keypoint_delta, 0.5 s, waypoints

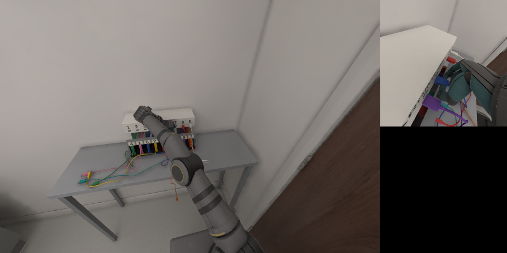R -127 454 597, -11 89 44, 99 5 15, 3, tips 11 28 90, 15 50 92, 5 38 53. Base. Camera 1483, 0 59 81, 100 0 0

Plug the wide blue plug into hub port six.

R500501501495500499504500501t500498500i500501500m500500500 B501500500
